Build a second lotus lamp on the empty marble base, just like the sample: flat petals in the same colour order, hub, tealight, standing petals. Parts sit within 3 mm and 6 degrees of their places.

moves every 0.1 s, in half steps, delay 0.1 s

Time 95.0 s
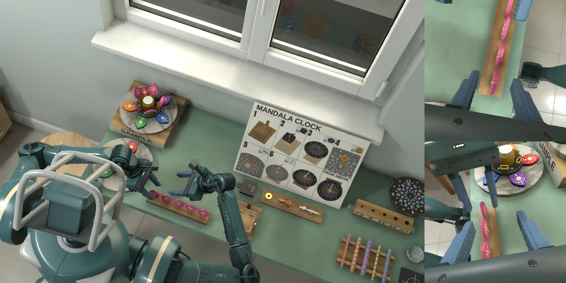C560 R488910442428564526533500594062e544895356 L470925442547586482465500406048e371890453

L500506500
hold
hold
L500500500500500500460
L500500500500500500460
L500500500500500500460
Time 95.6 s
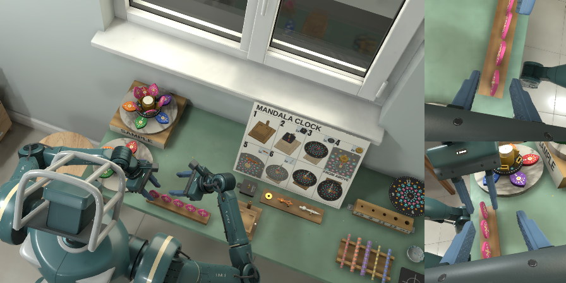C560 R488910442428564526533500594062e544895356 L470927442547586482465500406037e371890453

L500500500500500500464
hold
hold
hold
hold
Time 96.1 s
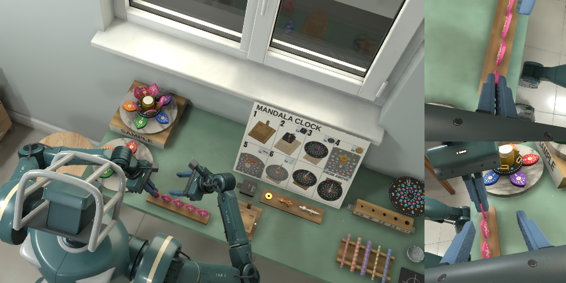C560 R488910442428564526533500594062e544895356 L470927442547586482465500406003e371890453

hold
hold
L499478502
L498454503500498500500
L491434520496492502500
L481424541489484505500
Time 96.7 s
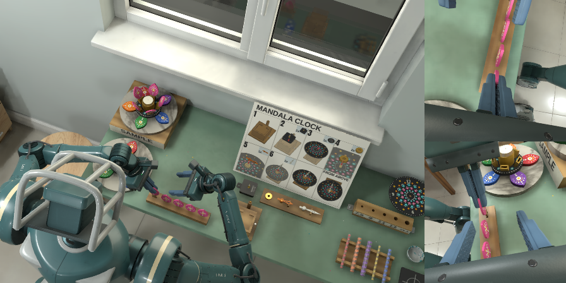C560 R488910442428564526533500594062e544895356 L470921442548586483466500406003e371889454

L466430562484476506500
L455444578481472506500
L445468589481472506500
L442486594481472503500
L439498594482472502500
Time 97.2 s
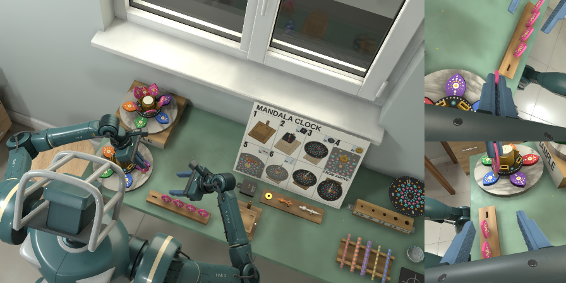C560 R488910442428564526533500594062e544895356 L459906461548586480488484402003e364881458

L438500596482470502500
L440502597480470501500
L439504594478470500500
L435512586478470500500
L432522572481470499500
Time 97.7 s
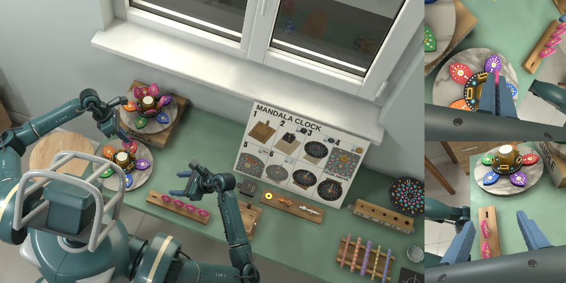C560 R488910442428564526533500594062e544895356 L441907487554581478516464408003e352877456

L453540536487480498500
L481552503494490498500
L498540489
hold
hold
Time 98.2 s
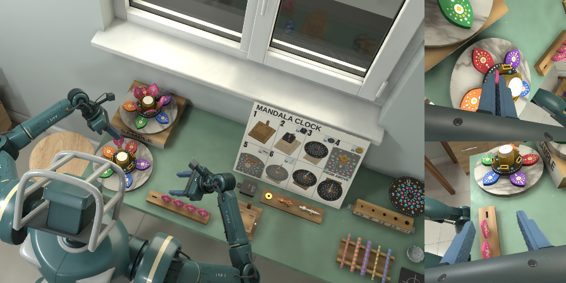C560 R488910442428564526533500594062e544895356 L435916491558579479525459412003e348880453

hold
L501502498500498500500
L501504498501498498500
L500506497
L500504497
L501504498
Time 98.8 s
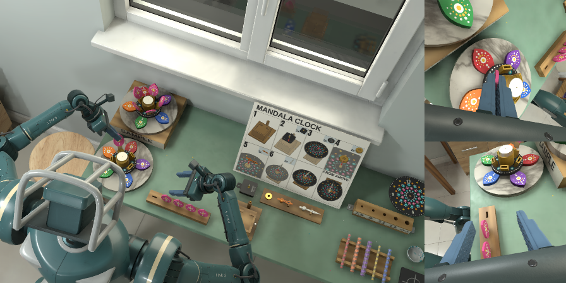C560 R488910442428564526533500594062e544895356 L435916490558579480525459412003e347881452

L501506498
L501508496
L501508496
L501508496
L502508497
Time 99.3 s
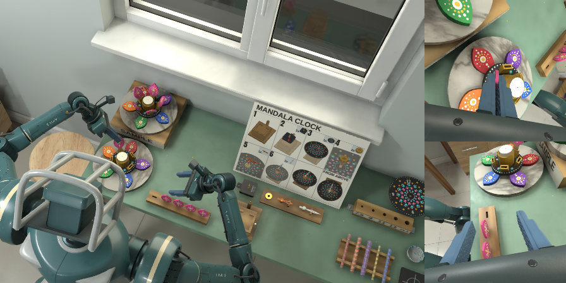C560 R488910442428564526533500594062e544895356 L435918490558579480525459412003e347881451

L501504498498500499500
hold
hold
hold
L500504497
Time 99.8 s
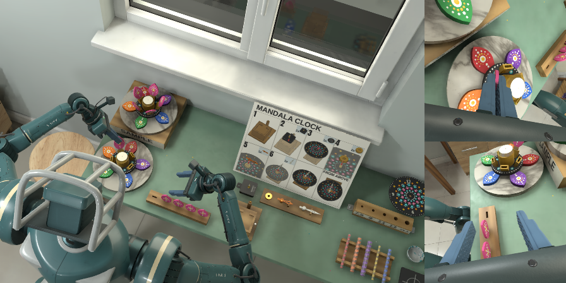C560 R488910442428564526533500594062e544895356 L435919489559578479525458413003e347882451

L501506496
L501508496
L502508497
L501508498
L501506498
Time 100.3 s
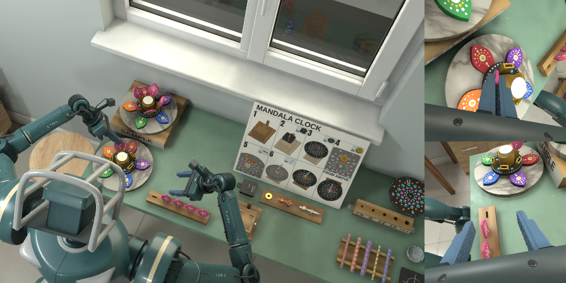C560 R488910442428564526533500594062e544895356 L435920488559578479525458413003e347882451

hold
hold
L501506498500500500513
hold
L501504498
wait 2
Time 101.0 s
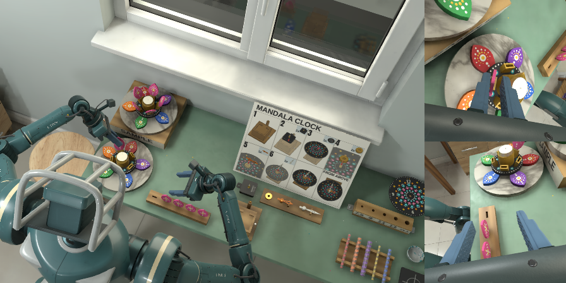C560 R488910442428564526533500594062e544895356 L435921488559578479525458413016e347883451

hold
R500470500 L496476512
R500446500 L497454518502500501500
R502456501 L512446504506506502500
L533458477509516504500
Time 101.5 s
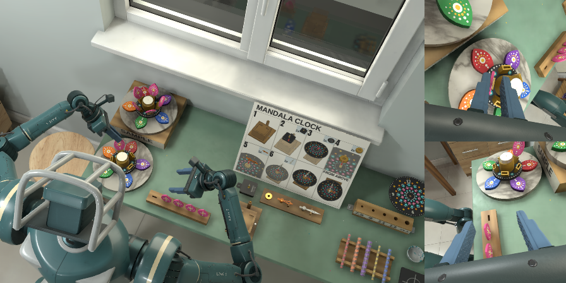C560 R488903442428564526533500594062e545893358 L435915490558579480525459412016e347881452

L554476450515522503500
L562492436516524501500
R498500499 L543500452512516501500
hold
L501500498
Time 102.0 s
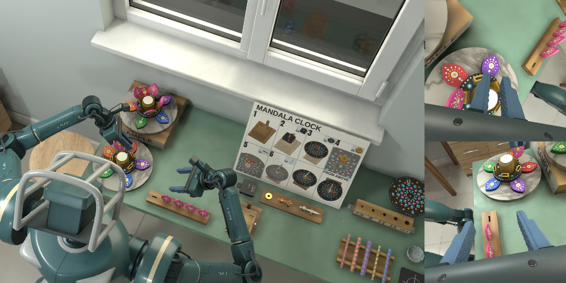C560 R488903442428564526533500594062e545892358 L447911479553582480511470405016e353880455

hold
L505500493500502500532
L527500468507512500500
L555500439514522500500
L571500420519526501500
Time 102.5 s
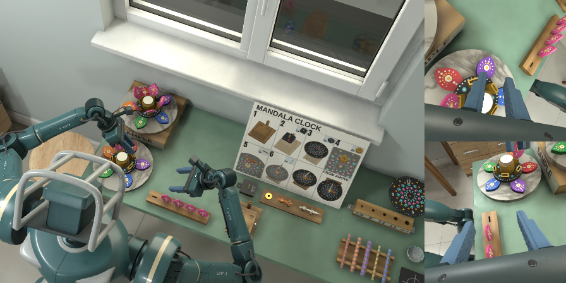C560 R488903442428564526533500594062e545892358 L452911473552583480504474403035e357881456

L568500416519528501500
L565500414518526498500
L562502414517526497500
L563506413517528497500
L561512416518528495500
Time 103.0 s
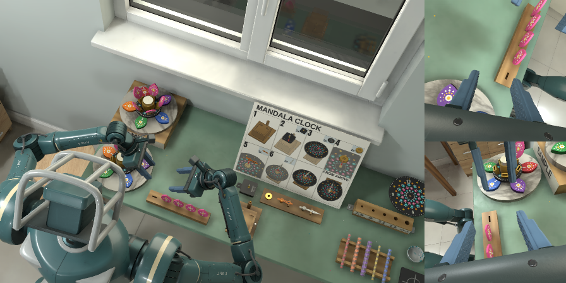C560 R488903442428564526533500594062e545892358 L470912451547586481479490403048e372883457

L554518426516524494500
L542520439513520495500
L525514464508512496500
hold
hold
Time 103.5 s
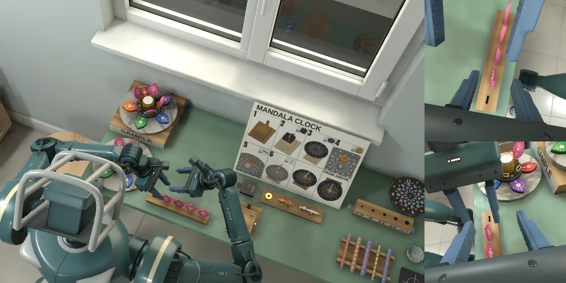C560 R488903442428564526533500594062e545892358 L480916438547586483465501406048e382885456

hold
L507518497499502502500
L513534495
L513540495
L506534499
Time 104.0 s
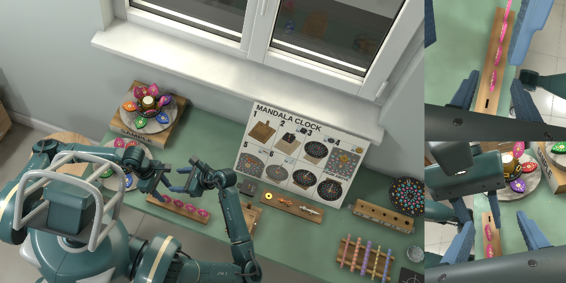C560 R488903442428564526533500594062e545892358 L481921437547587482464500407048e383888455

L500532500500500503500
L500528500
L500518500500500500500
hold
hold
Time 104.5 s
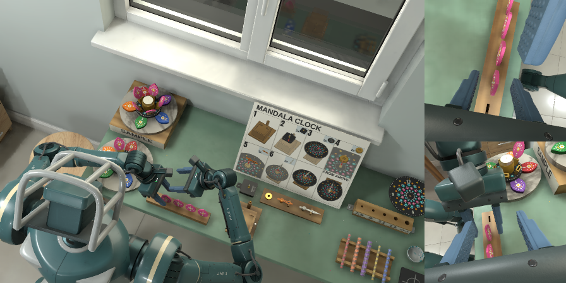C560 R488903442428564526533500594062e545892358 L481927437546587482464500407048e383890453

hold
L500500500500500500460
L500500500500500500460
L500500500500500500460
L500500500500500500464
hold
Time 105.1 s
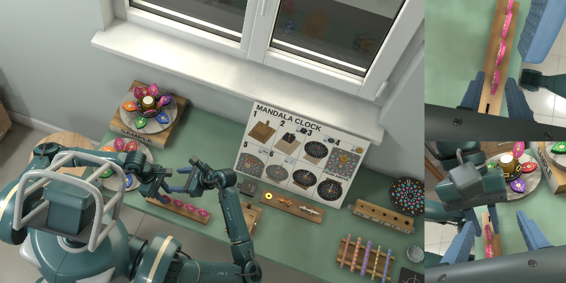C560 R488903442428564526533500594062e545892358 L481927437546587482464500407023e383890453

hold
hold
hold
hold
hold
R508524481498500496486 L500480500
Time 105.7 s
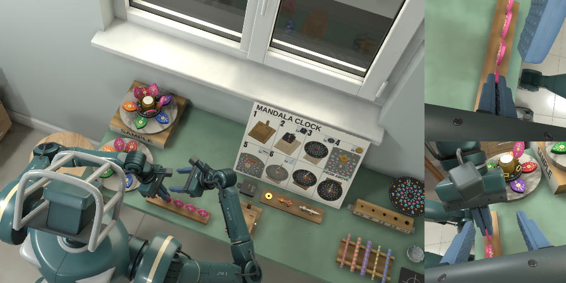C560 R488903442428564526533500594062e545892358 L481927437546587482464500407003e383890453

R516548463497502493500 L500458500500498500500
R520558453497504490500 L502440501500488500500
R519550459499504492500 L500438503500476500500
R512530476 L501442506500468500500
R503512492498500499500 L501450506500464500500
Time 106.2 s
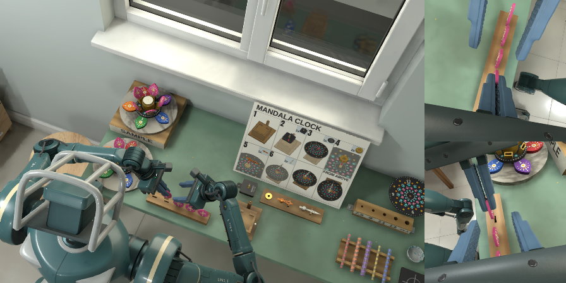C560 R492914433432569526536500593048e547891346 L481914438548587488475500403003e384885456

L501454506500462500500
R500500500 L499456504500462500500
L499458504500464500500
L501464506500464500500
L499470504500468500500
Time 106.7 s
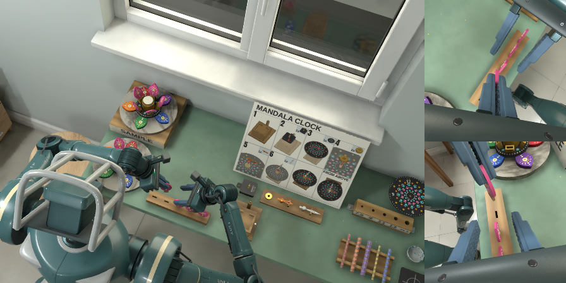C560 R492914433432569526535500593048e547891346 L481904439550587503505500400003e387883457

L500474503499474502500
L499484502499484502500
L500494500
L500500500
hold
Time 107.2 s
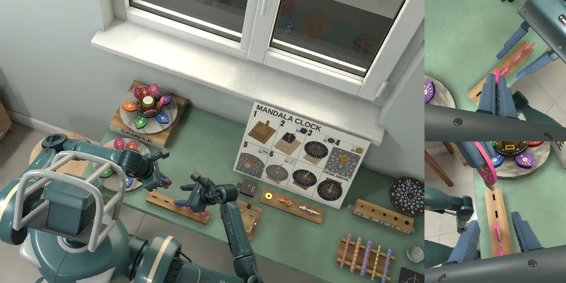C560 R492914433432569526535500594048e547891346 L481898440548587512524500403003e392881457

hold
hold
hold
L500502500
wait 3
R494518498498502499500
R488536496500504497500
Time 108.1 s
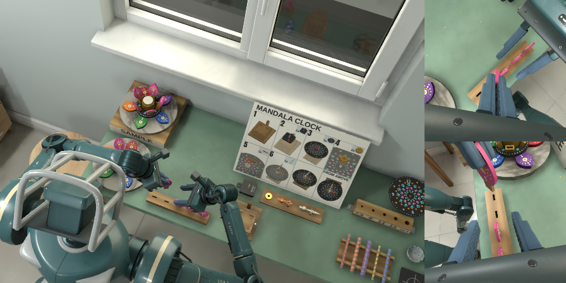C560 R492914433432569526535500593048e547891346 L482898440548587512524500403003e392881457

R488542496
R497536498
R500534500
R500530500
R500518500
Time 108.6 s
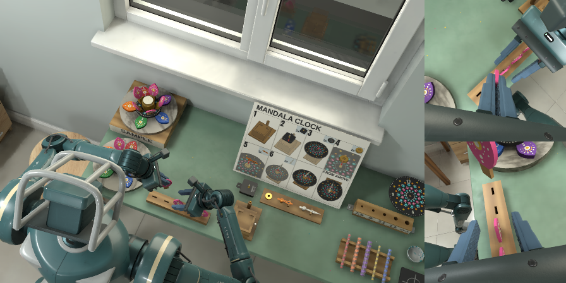C560 R490925432433570527537500593048e545894344 L482898440548587512524500403003e391881457

hold
R500502500
hold
R500500500500500500460
R500498500500500500460
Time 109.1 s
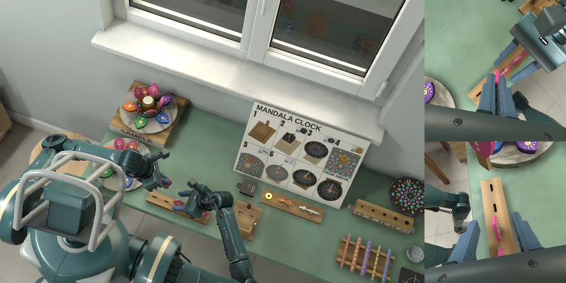C560 R490926432434570527537500593048e544894344 L482898440548587512524500403003e391881457

R500500500500500500460
R500500500500500500465
hold
hold
hold
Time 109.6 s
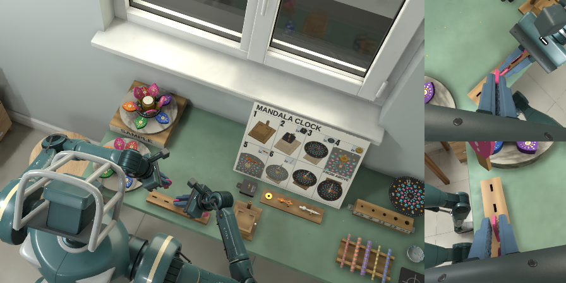C560 R490926432433570527537500593004e544894344 L482898440548587512524500403003e392881457

hold
hold
hold
R500480500e500500503 L499510533497490500500
R497458500e503496510 L496520568494478498500
R479446510 L492526592490470498500
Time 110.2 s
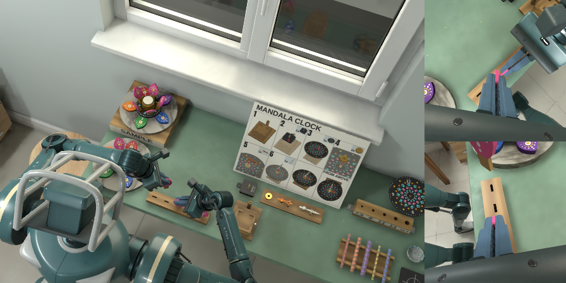C560 R490923432433570527537500593003e545894345 L481900444547587513529498404003e389882457

R457444519 L485526595490466498500
R433444529 L472522585491466496500
R417446535 L457514575490464493500
R408446538 L442506559491464491500
R409450539 L431502547491464491500e435518489
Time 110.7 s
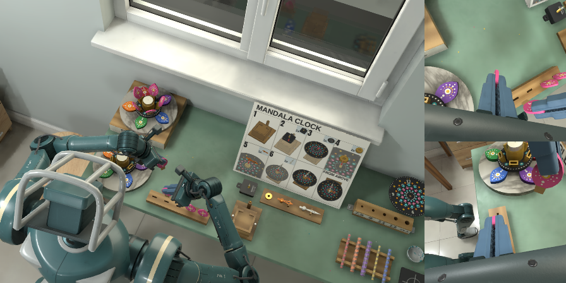C560 R478910438434570526537500593003e542896357 L475905464546587518553489416003e380884457

R419454536 L425500541493464493500
R433462529499502502500 L421498540493464493500
R461478517 L423496541494464491500
R487492505 L423496541492464490500
L424496542492464490500
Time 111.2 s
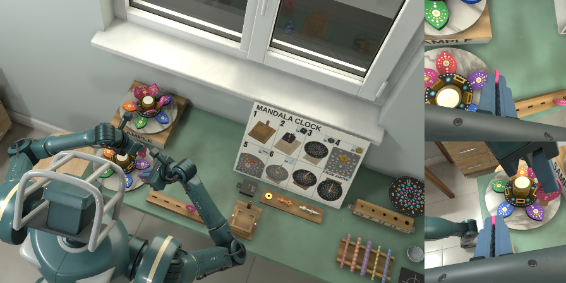C560 R459900446434570526537501593003e534898377 L456904475546585528576479438003e362887454

L424496542494466491500
R500500500 L425498533494466491500
L427502520495464489500
L430508502495464489500
L433512485497464490500
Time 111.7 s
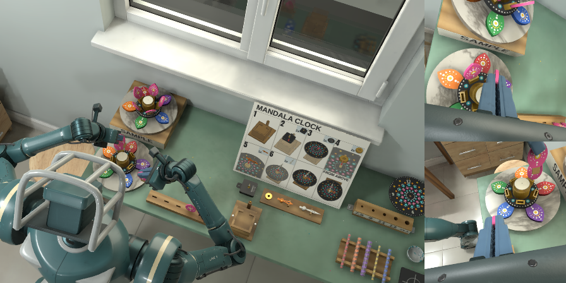C560 R459900446434570526537501593003e534898377 L434904484543582539589467470003e341886445

L434520469498464489500
L441528459500466490500
L469544468500474493500
L495552482501484496500
L507540490500494497500
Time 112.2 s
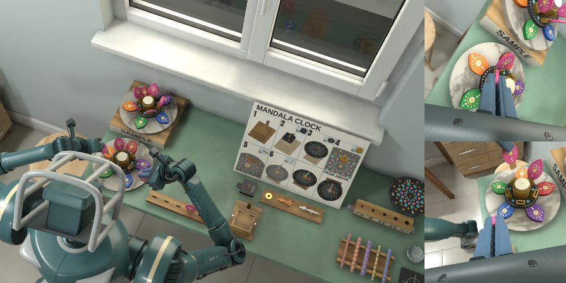C560 R459900446434570527537500593003e534898377 L421910477538578549591460494003e330887435

hold
L500502500
hold
hold
hold
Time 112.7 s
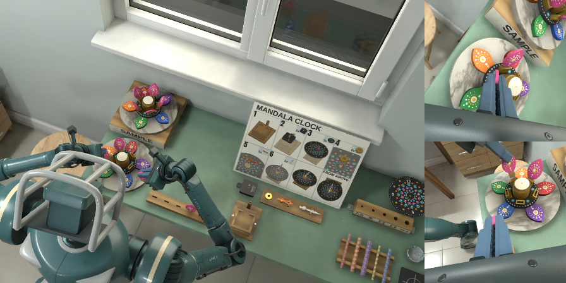C560 R459900446434570526537500593003e534898377 L422915476538578550591459496003e330889433

hold
L500498503
hold
L500500500
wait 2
L501504498
L503506500
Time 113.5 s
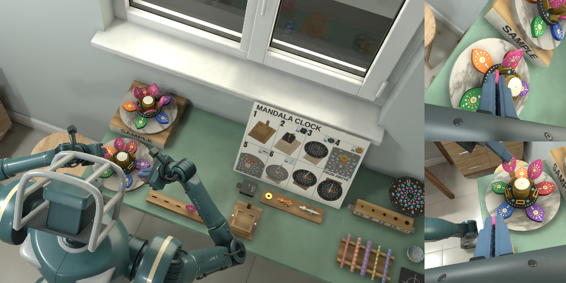C560 R459900446434570526538500593003e534898377 L422915476538578550591459496003e330889433

L504508498
L503506500
L503506500
L503506500
L504506498
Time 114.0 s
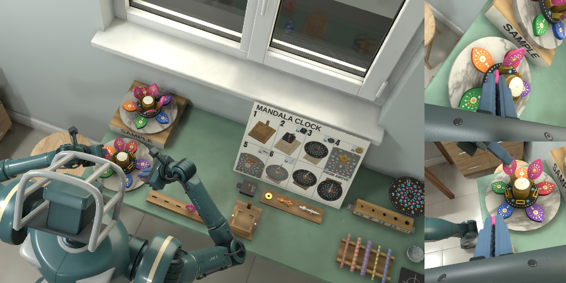C560 R459900446434570526538500593003e534898377 L423917476537578550591459496003e331890433

L504506501
L504508501
L504508501
hold
hold
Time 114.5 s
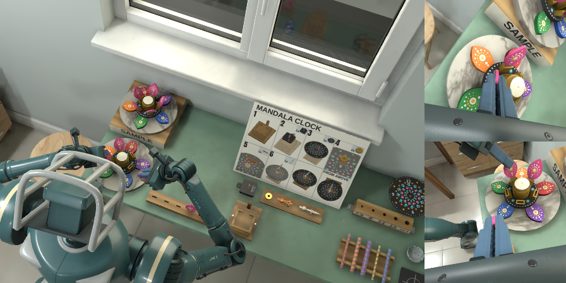C560 R459900446434570526537500593003e534898377 L424919476537578550591459496003e332892432

hold
L503504500
L503506500
L503508500
L503508500
L503506500
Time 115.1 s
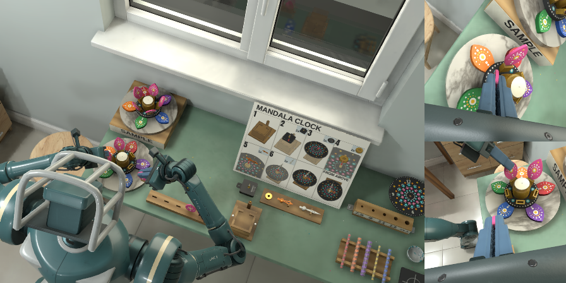C560 R459900446434570526538500593003e534898377 L424920476537578550591459496003e332892432

L503504500
hold
hold
L503504500497502500513
hold
L502504501500500500500
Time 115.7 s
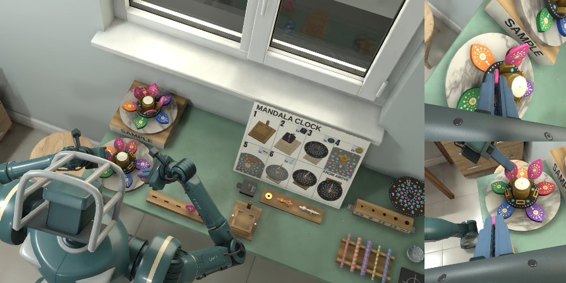C560 R459900446434570526538500593003e534898377 L424921476537579549591459496015e333893432

hold
hold
hold
R473500511511498495500 L490478500
R445500520521498490500 L481460503e480470511
R421498525527498489500 L477460518
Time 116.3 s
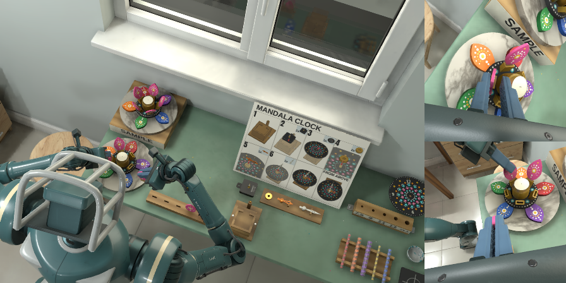C560 R457900447434570528537498593003e533898378 L424920476537578549591459496016e332892432

R414500528530500489500e444518542 L480476535
R411504530531500487500e438520540 L476492559
R417514528530500489500 L469500576
R437540527529500491500 L470494574
R461564524524500490500 L479486561
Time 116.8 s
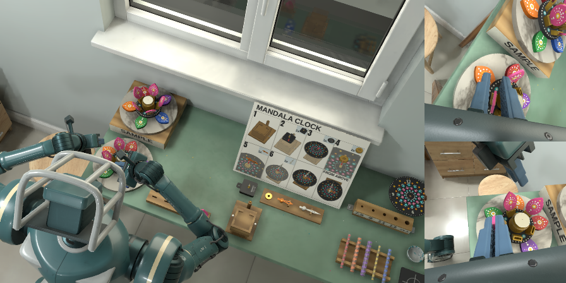C560 R435901454441567545534470589003e519902388 L417914487537579549591459496016e328885435

R485566521515500493500 L489488534
R500554517
R506532512
R504514505
hold
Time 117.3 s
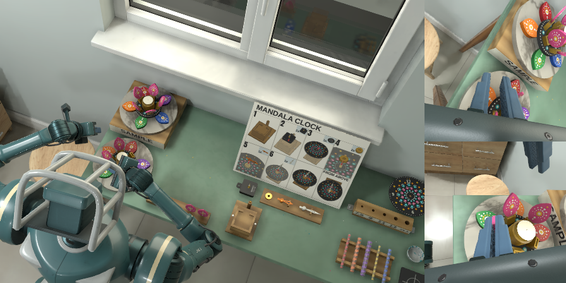C560 R431915459444564552532458585003e516906384 L414912495538578550591459496016e327882436

hold
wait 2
R502502501
R503504502502500501500
R503506502
R502506504
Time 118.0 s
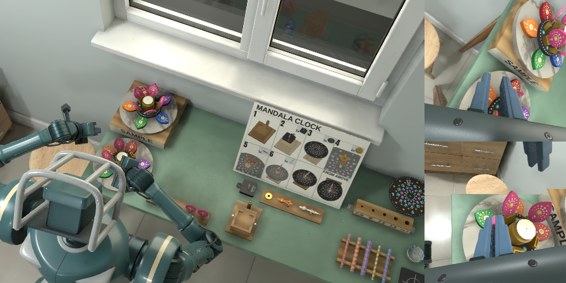C560 R431915459444564553532458585003e516906384 L414912495537578550591459496016e327883436

R500506503
R500506503
R502506501
R500508503
R500508503
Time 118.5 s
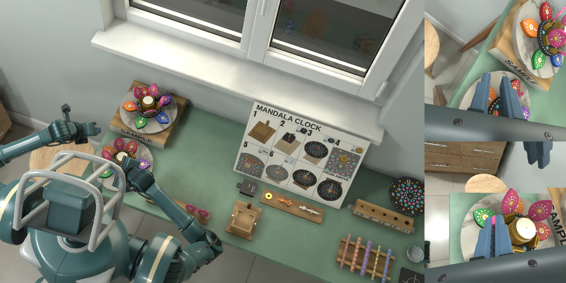C560 R432917460444564553532458585003e516907383 L414912495537578550591459496016e327883436

R500508503
hold
R502502501
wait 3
R502504501
R500506503
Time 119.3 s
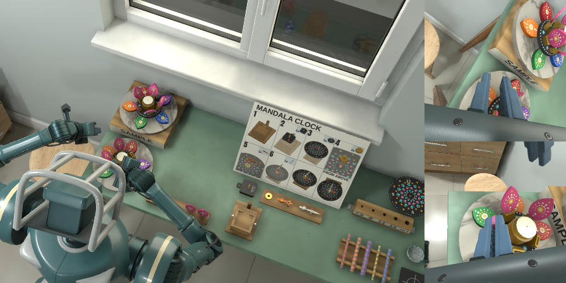C560 R432918461444564553532458585003e516907383 L414912495537578550591459496016e327883436

R500508503
R500506503
R500506503
R500506503
hold
